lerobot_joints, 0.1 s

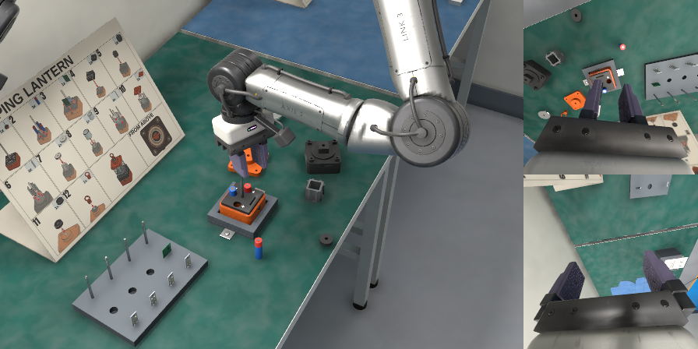R joints 47 16 -37 86 41 -115 38, 576 -150 359, 0 0 -100, 0 100 0, 94. L joints 34 37 -93 130 29 -101 -24, 224 135 190, 7 16 -98, 89 -46 -1, 30. Torso joints 587. Base. Camera 1008 584 1046, -63 -34 -70, -47 88 -1
{"right_j1.pos": 47.1, "right_j2.pos": 16.5, "right_j3.pos": -37.2, "right_j4.pos": 86.4, "right_j5.pos": 41.3, "right_j6.pos": -115.1, "right_j7.pos": 38.3, "right_grip.pos": 100, "left_j1.pos": 33.9, "left_j2.pos": 36.7, "left_j3.pos": -93.1, "left_j4.pos": 129.8, "left_j5.pos": 28.7, "left_j6.pos": -100.7, "left_j7.pos": -24.2, "left_grip.pos": 32, "t1.pos": 586.7, "forward.pos": 0.0, "left.pos": 0.0, "turn_left.pos": 0.0}

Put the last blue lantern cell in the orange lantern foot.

{"right_j1.pos": 47.1, "right_j2.pos": 16.5, "right_j3.pos": -37.3, "right_j4.pos": 86.3, "right_j5.pos": 41.2, "right_j6.pos": -115.0, "right_j7.pos": 38.3, "right_grip.pos": 100, "left_j1.pos": 30.3, "left_j2.pos": 36.9, "left_j3.pos": -84.5, "left_j4.pos": 122.1, "left_j5.pos": 32.7, "left_j6.pos": -100.8, "left_j7.pos": -8.4, "left_grip.pos": 32, "t1.pos": 587.4, "forward.pos": -0.2, "left.pos": 0.0, "turn_left.pos": 0.0}
